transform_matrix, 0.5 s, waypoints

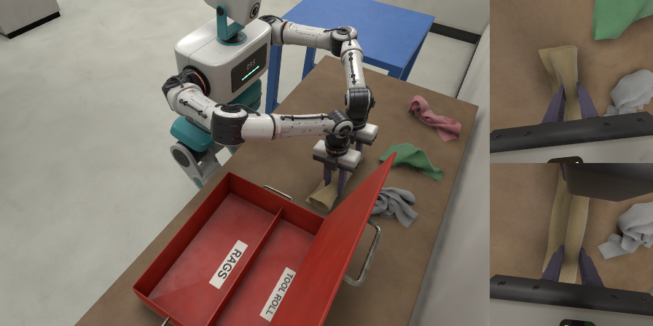R 568 -119 38, 17 1 -98, 98 2 17, 32. L 566 13 37, 18 1 -98, 98 2 18, 26. Base. Camera 704 -803 904, -38 53 -76, 81 59 1
right matrix: -0.020 0.984 0.175 0.568 1.000 0.019 0.005 -0.119 0.002 0.175 -0.985 0.038; gripper: 0.032
left matrix: -0.022 0.984 0.176 0.566 1.000 0.020 0.009 0.013 0.005 0.176 -0.984 0.037; gripper: 0.026
base: 0.000 0.000 0.000

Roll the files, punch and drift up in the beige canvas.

right matrix: -0.019 0.988 0.155 0.567 1.000 0.018 0.010 -0.120 0.007 0.156 -0.988 0.033; gripper: 0.043
left matrix: -0.022 0.988 0.155 0.566 1.000 0.022 0.005 0.013 0.001 0.155 -0.988 0.033; gripper: 0.043
